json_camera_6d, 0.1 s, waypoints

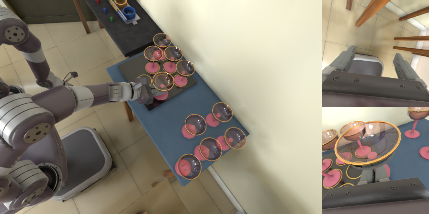R 6 -74 714, 81 -10 58, 35 88 -33, 9. L -427 -42 941, 44 39 81, 60 54 -59, 94. Base. Camera 1515, 9 -38 -92
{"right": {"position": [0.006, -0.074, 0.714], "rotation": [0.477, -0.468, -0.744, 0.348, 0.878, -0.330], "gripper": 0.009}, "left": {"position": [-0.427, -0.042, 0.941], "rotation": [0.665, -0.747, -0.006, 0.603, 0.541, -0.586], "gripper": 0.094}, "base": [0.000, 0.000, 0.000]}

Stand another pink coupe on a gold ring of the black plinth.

{"right": {"position": [0.003, -0.122, 0.739], "rotation": [0.465, -0.488, -0.739, 0.410, 0.858, -0.309], "gripper": 0.007}, "left": {"position": [-0.427, -0.042, 0.941], "rotation": [0.663, -0.749, -0.009, 0.599, 0.538, -0.593], "gripper": 0.094}, "base": [0.000, 0.000, 0.000]}
